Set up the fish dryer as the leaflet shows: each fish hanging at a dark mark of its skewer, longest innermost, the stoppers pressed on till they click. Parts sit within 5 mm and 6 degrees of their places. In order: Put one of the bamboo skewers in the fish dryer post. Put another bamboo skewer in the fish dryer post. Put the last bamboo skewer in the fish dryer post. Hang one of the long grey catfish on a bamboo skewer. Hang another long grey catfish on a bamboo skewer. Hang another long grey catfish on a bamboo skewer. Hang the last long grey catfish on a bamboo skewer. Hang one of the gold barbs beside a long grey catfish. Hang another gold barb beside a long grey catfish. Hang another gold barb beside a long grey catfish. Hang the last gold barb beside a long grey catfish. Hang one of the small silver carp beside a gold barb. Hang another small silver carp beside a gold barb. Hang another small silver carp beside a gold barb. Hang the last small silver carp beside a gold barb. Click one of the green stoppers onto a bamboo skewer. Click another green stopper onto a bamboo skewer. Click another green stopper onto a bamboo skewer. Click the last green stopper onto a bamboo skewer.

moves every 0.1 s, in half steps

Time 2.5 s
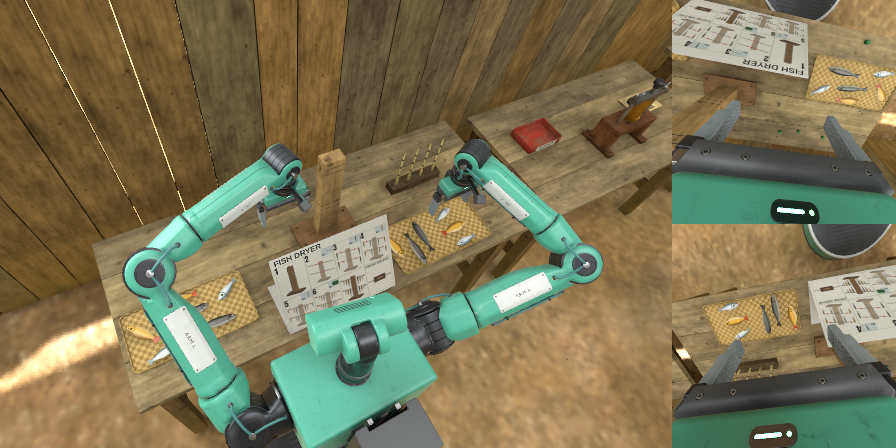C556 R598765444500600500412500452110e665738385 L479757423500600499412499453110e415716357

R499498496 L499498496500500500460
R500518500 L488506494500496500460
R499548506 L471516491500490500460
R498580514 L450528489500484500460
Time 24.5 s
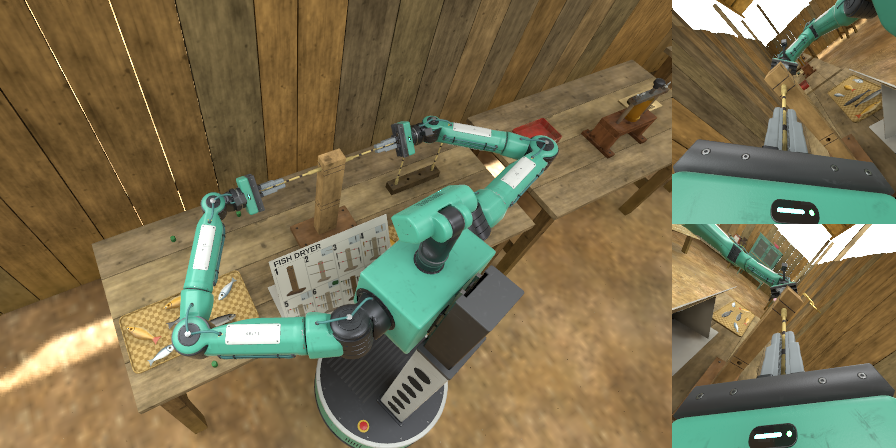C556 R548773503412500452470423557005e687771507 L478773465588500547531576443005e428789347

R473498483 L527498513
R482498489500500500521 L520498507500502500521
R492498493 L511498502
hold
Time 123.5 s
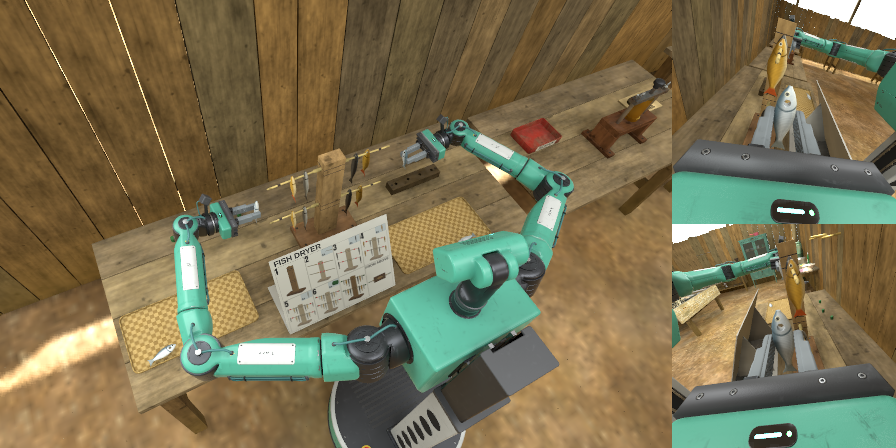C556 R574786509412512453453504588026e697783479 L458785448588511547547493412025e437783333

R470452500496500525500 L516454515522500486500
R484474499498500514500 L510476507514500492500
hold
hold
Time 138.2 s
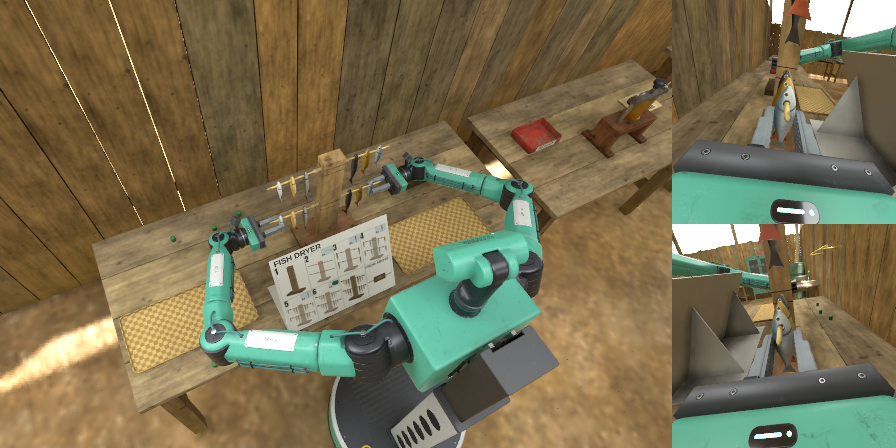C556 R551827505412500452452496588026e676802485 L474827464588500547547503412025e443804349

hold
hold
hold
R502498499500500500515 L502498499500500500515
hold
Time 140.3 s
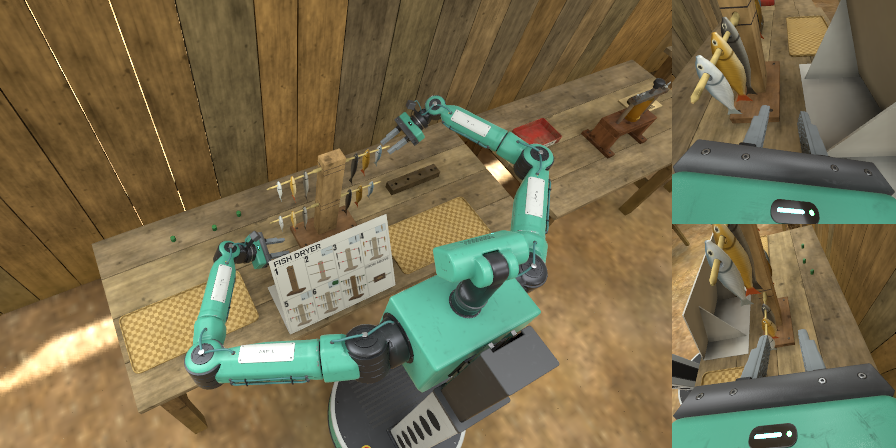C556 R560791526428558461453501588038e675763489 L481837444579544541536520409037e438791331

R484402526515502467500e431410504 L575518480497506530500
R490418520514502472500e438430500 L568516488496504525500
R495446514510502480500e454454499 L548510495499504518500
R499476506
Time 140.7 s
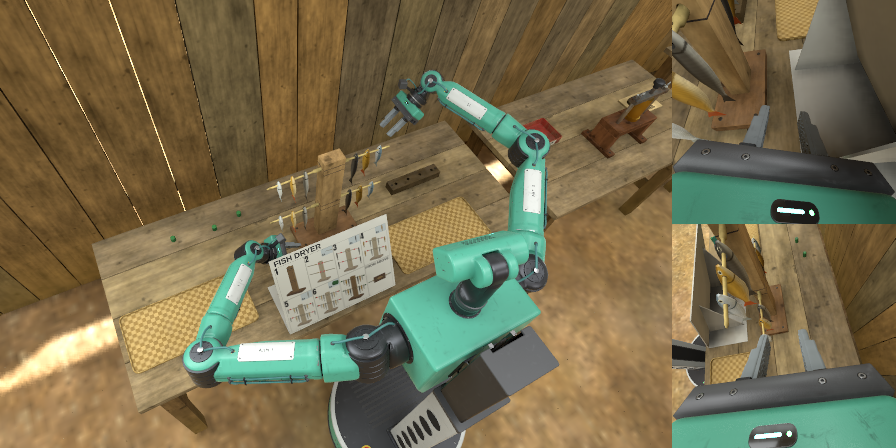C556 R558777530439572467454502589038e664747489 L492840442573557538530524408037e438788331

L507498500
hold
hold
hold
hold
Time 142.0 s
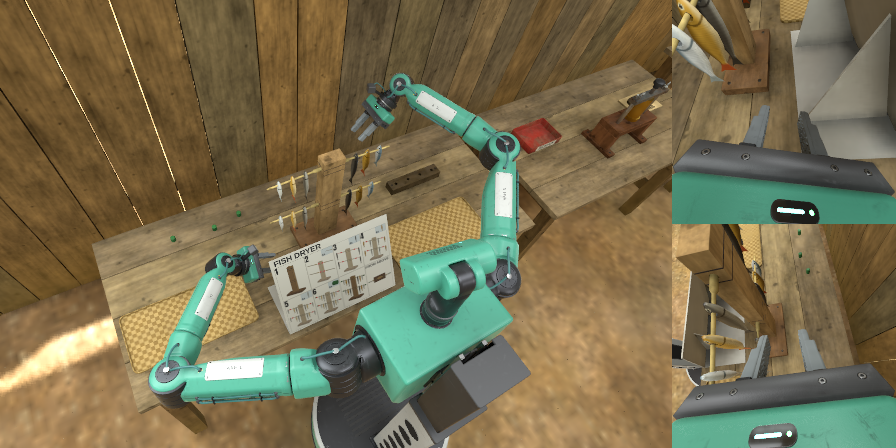C556 R529777520440572465451502587038e640747484 L468840430571557541533524409037e420788318

B507557516
B508562516
B508566517
B509569519
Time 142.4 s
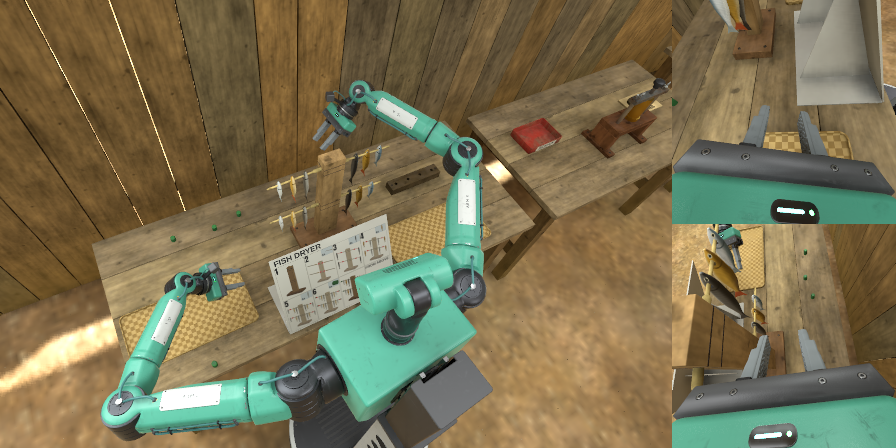C556 R501777509442572462447502585038e610747476 L444840416569557544537524410037e398788301

B509572520
B509573520
B509575519
B509574520
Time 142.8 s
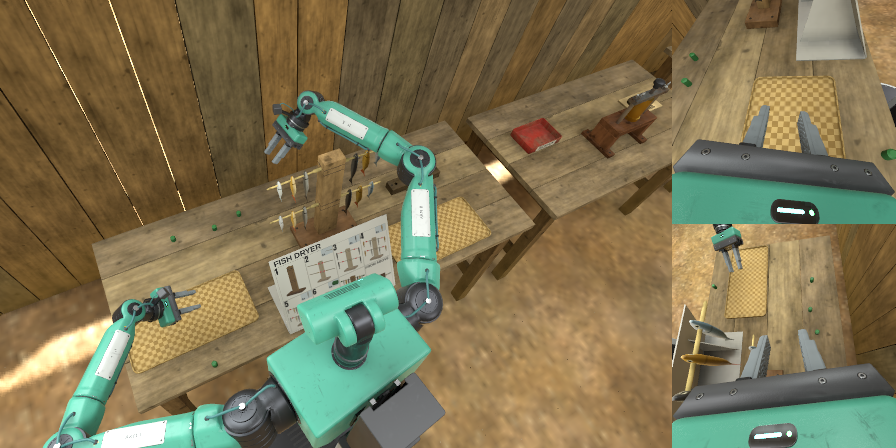C556 R459777489445572459442502581038e574747465 L407840392566557548543524413037e373788278

B509574520
B509572520
B509571519
B508568518
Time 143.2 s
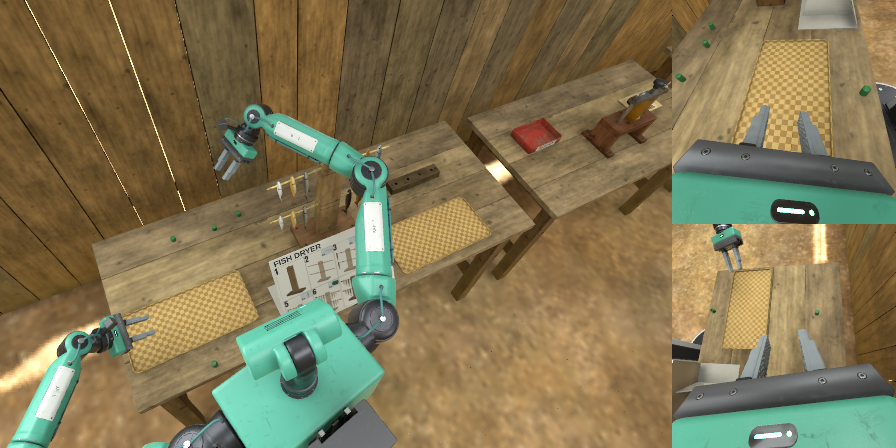C556 R423777470447572456437502578038e539747452 L377841370563557552548524415037e349788254

B508564517
B507559516
B507554514
B506548513
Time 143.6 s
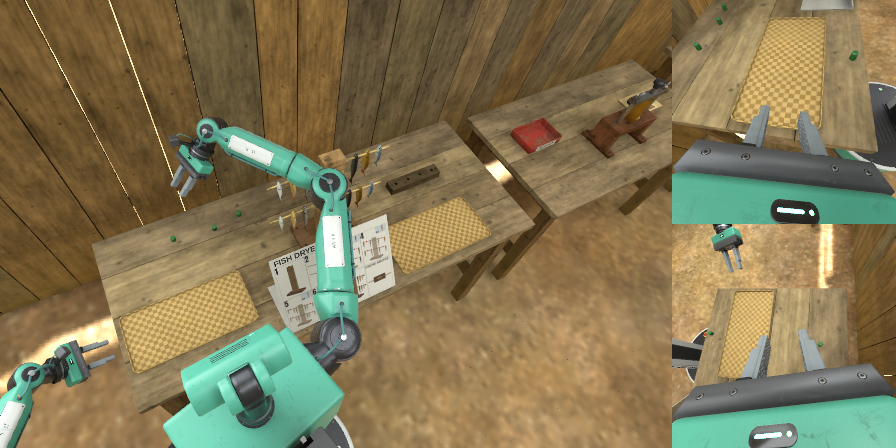C556 R395777452449572453434502575038e511747440 L353841351561557555551524418037e330788233

B506542511
B504536510
B504529507
B503521506
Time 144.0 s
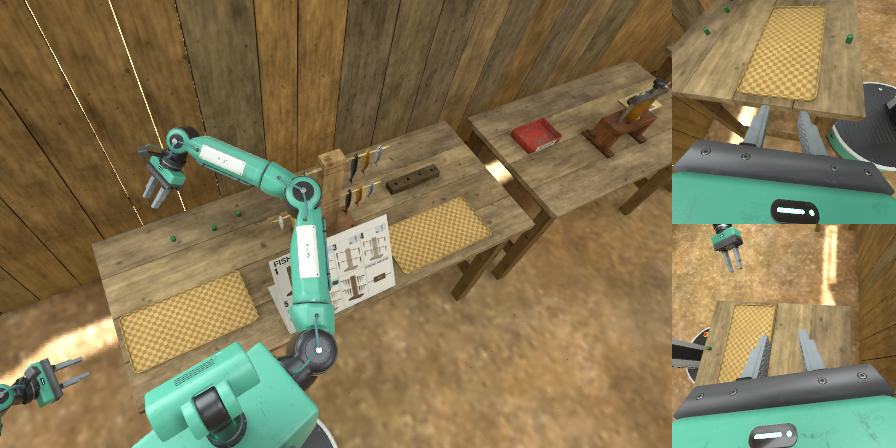C556 R379776442450573452432502573038e493747432 L340840340560557556554524419037e319788219

B502513504
B500506502
hold
hold
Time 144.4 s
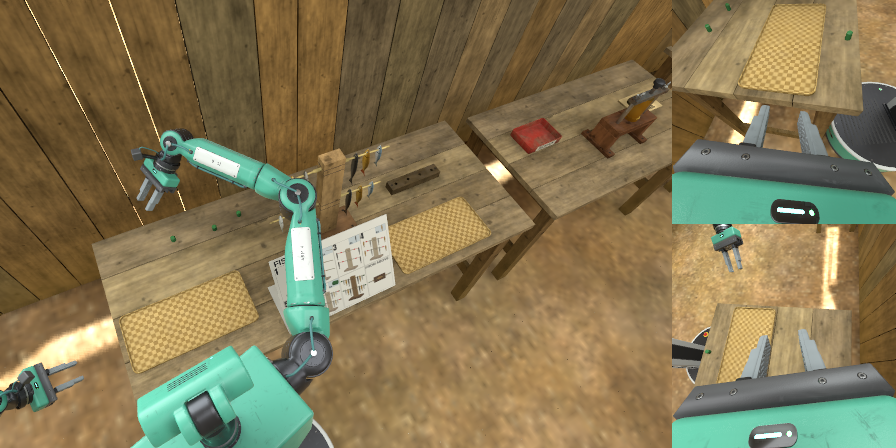C556 R377777440451572452432502573038e490747430 L338840338559557557554524419037e316788216

hold
hold
R497538510508498494500 L542508507494504512500
R495578521516498488500 L588516515488506524500
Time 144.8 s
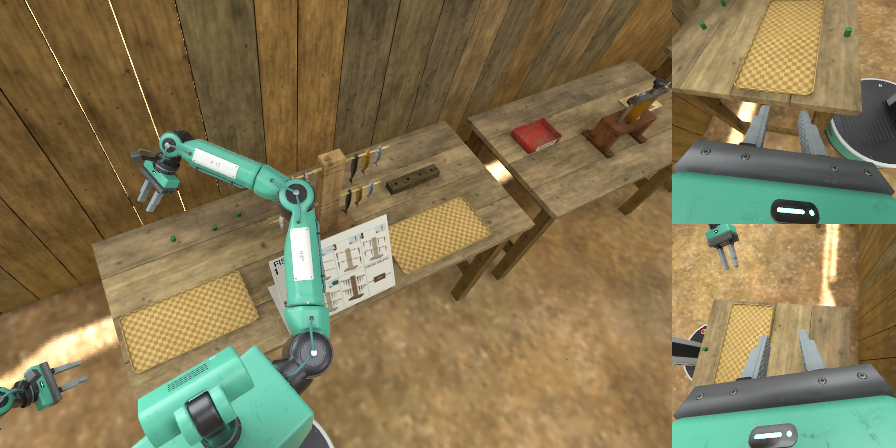C556 R376782441453575454431501572038e489747430 L344842338557562554551524418037e316787217

R494600529520496483500 L613520522485508531500
R494600532521496482500 L610522519484508532500
R492600530521496482500e451516494 L609522517484510532500
R493600528521496482500 L609520517482510530500e484478613
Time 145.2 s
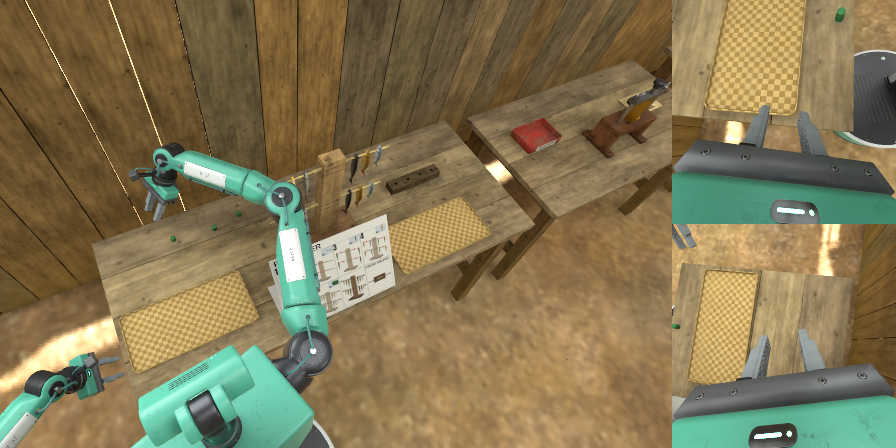C556 R374801447463585463429500571038e481751429 L364846342546577544542525413037e312784231

R494598529521496482500 L609520517482510530500
R496598528521496482500 L611520516480512530500
R496600528520496483500 L609522514480512530500
R496598528520496483500 L611520516481512529500
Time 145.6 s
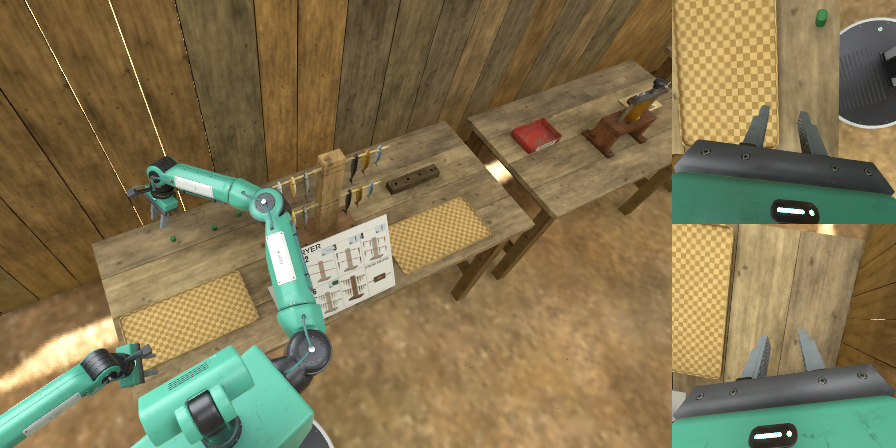C556 R373824454477595477427499568038e471756428 L389851346529592527527519406037e312781260

R496598528521496482500 L609520514480512527500e541492668
R496596528521494482500 L608520513480512527500e562490673
R494594526520494483500 L608520513480512527500
R496594525519496481500 L608518513479512525500
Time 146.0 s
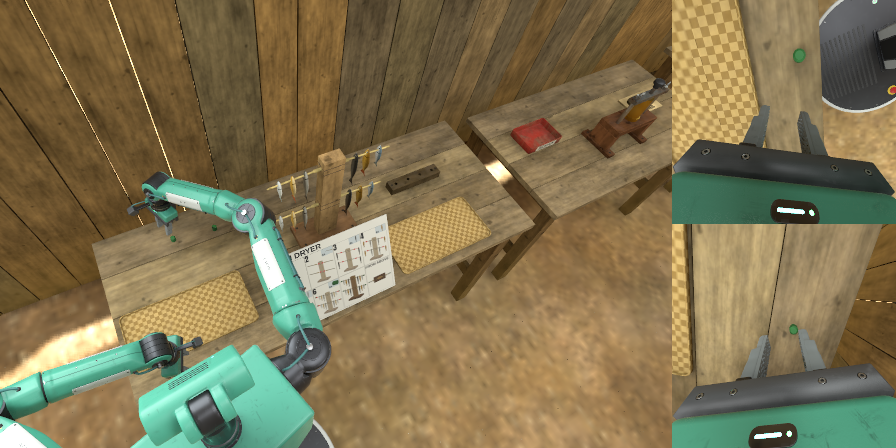C556 R371845460490599490424499564038e459765425 L411856350512599511516509402037e323780295

R498590524519496481500 L607516511478512524500
R498582521518496484500 L598516508481512521500
R499550513513498491500 L562510504488508514500
hold
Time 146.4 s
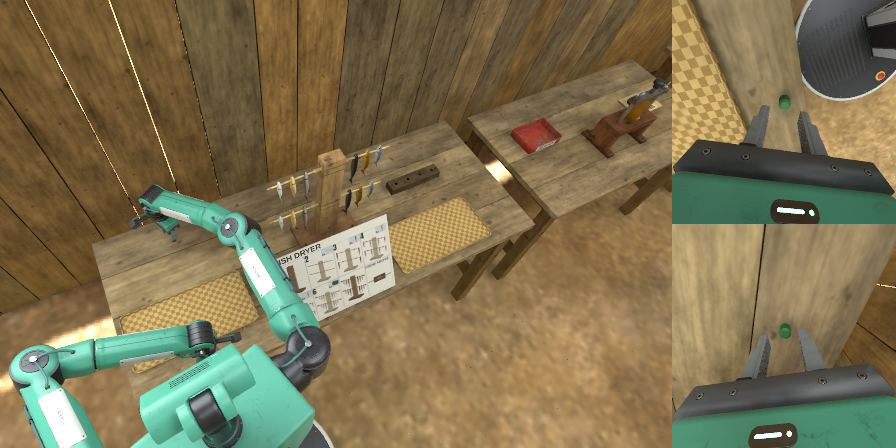C556 R371859465500600500422500563038e448775419 L427859352499600499509499400037e343780320

hold
hold
hold
hold
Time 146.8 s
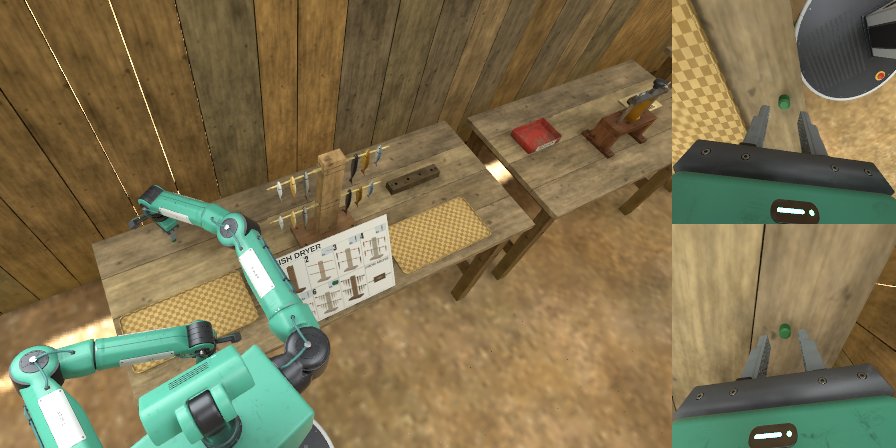C556 R371859464500600500422500563038e448775419 L427859352500600499509499400037e343780320

hold
L499500498
hold
hold
hold
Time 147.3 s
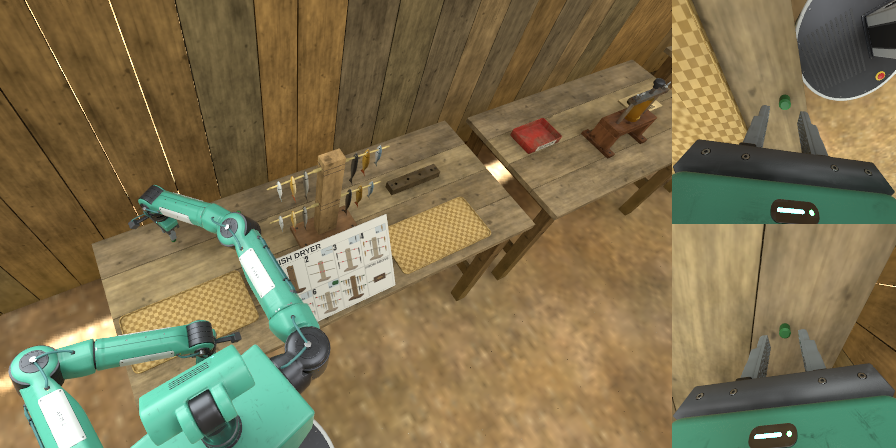C556 R371859464500600500422500563038e448775419 L426859352500600499509499400037e343780320

R504522502 L502520496
R506544505500500497500 L504542495
R505552504 L503550498
R502540499 L500542497
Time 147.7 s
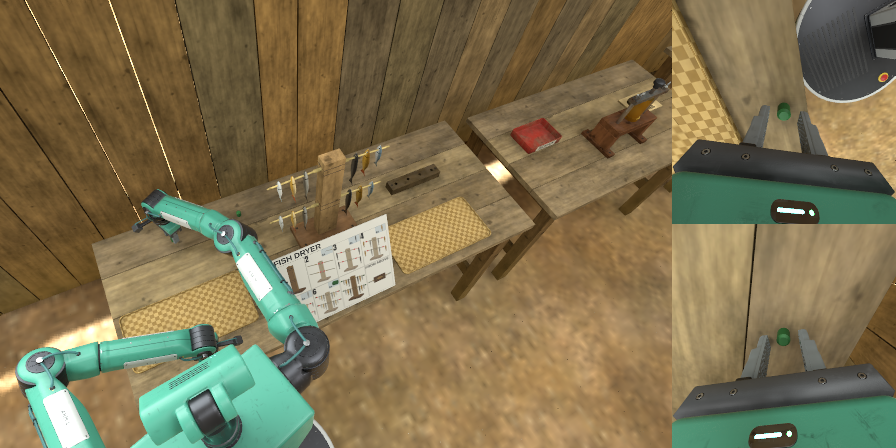C556 R371868466501600500422501563038e446781417 L427867352500600499509499400037e344785321

R502524496 L500526497
R502508496 L500512497
hold
R502498496
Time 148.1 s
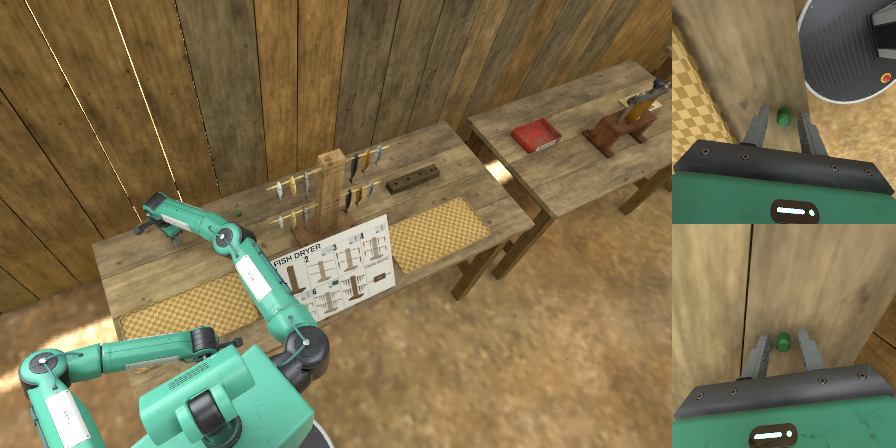C556 R371870466501600500422501563038e445784416 L427870352500600499509499400037e344787320

R502498496500500500462 L500498497502498499462
hold
L500500497500500500500
hold
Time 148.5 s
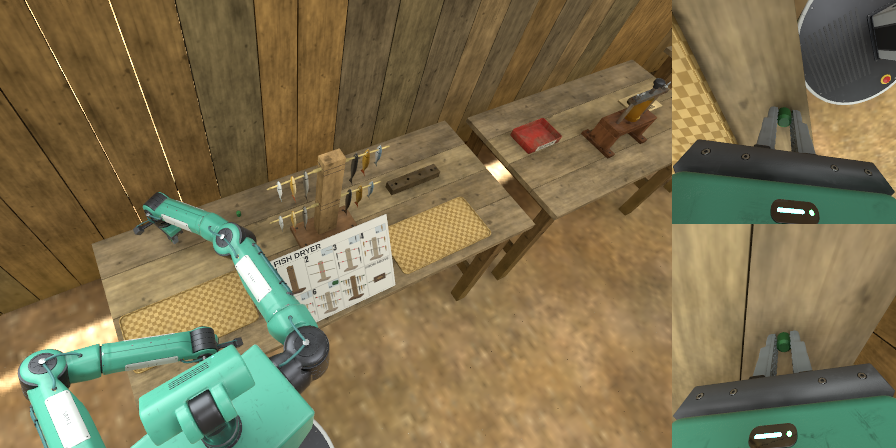C556 R372870466501600500422501563017e445784416 L427870352500600499510499400017e344787320

hold
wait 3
R502496493
hold
R502496496
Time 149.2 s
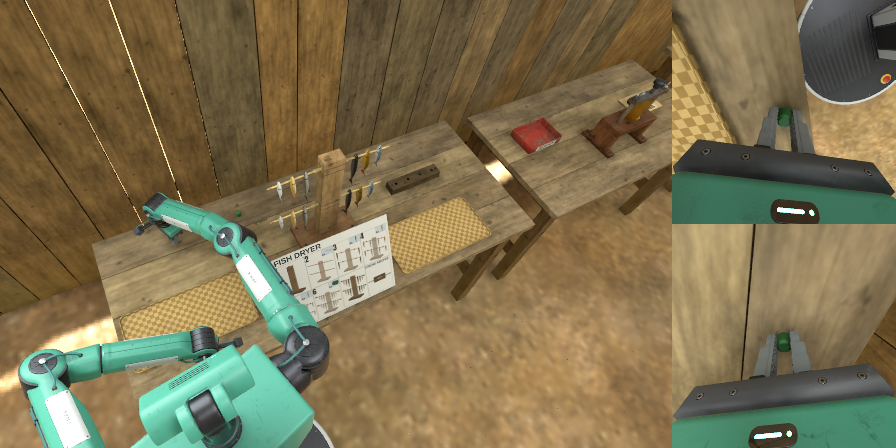C556 R372870465501600500422501563017e445784416 L427870352500600499509499400017e344787320

hold
hold
R502474496 L500476497
R504448495500498503500e508464511 L499452498502500499500
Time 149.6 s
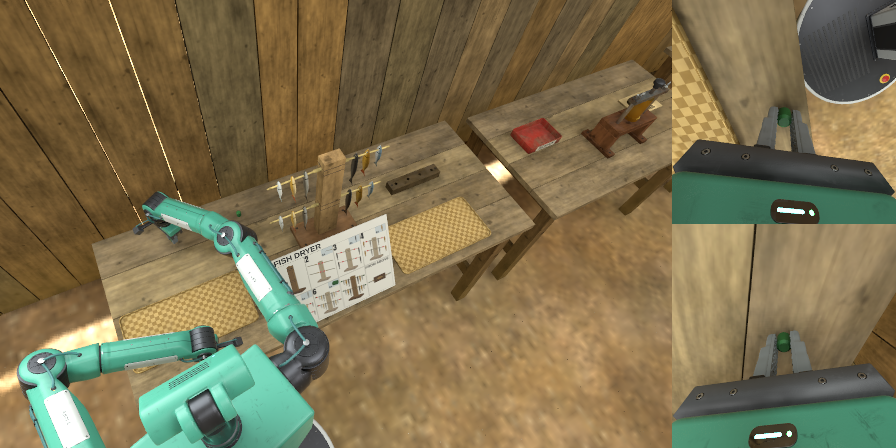C556 R371868465501600500422501563017e446783417 L427867352500600499509499400017e344787320

R507416492495496506500 L483438500507498492500
R512398486490494510500 L464438499512498486500
R514388482486492515500 L449436498519496481500
R517384480486490518500 L443434497519496479500
